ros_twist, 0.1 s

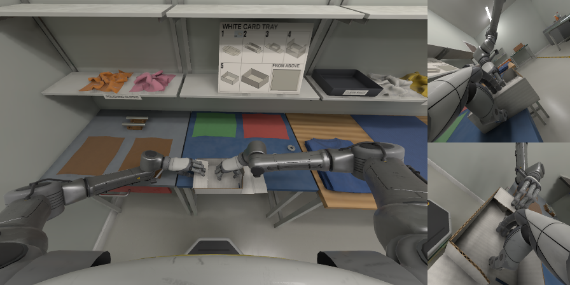R 470 -72 18, 0 0 -100, 0 100 0, 60, tips 13 14 134, 25 92 135, 7 88 134, -11 89 132. L 467 89 49, 1 -54 -84, 1 84 -54, 51, tips 14 -23 134, 25 -89 135, 7 -90 136, -11 -84 131. Base. Head 0 50. Camera 128 1 709, 64 0 -77, 0 -100 0

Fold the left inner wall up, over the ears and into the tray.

right_twist: {linear: {x: 0.000, y: 0.000, z: 0.000}, angular: {x: 0.00, y: 0.00, z: 0.00}}
right_gripper: {position: 0.045}
right_thumb: {thumb_x: 0.000, thumb_y: 0.000, thumb_z: 0.000}
right_index: {index_x: 0.000, index_y: 0.000, index_z: 0.000}
right_middle: {middle_x: 0.000, middle_y: 0.000, middle_z: 0.000}
right_ring: {ring_x: 0.000, ring_y: 0.000, ring_z: 0.000}
left_twist: {linear: {x: -0.008, y: -0.006, z: 0.000}, angular: {x: 0.50, y: 0.06, z: 0.01}}
left_gripper: {position: 0.046}
left_thumb: {thumb_x: -0.015, thumb_y: 0.048, thumb_z: 0.000}
left_index: {index_x: 0.000, index_y: 0.000, index_z: 0.000}
left_middle: {middle_x: 0.000, middle_y: 0.000, middle_z: 0.000}
left_ring: {ring_x: 0.002, ring_y: 0.035, ring_z: -0.001}
cmd_vel: {linear: {x: 0.000, y: 0.000}, angular: {z: 0.00}}
head: {pan: 0.00, tilt: 0.00}
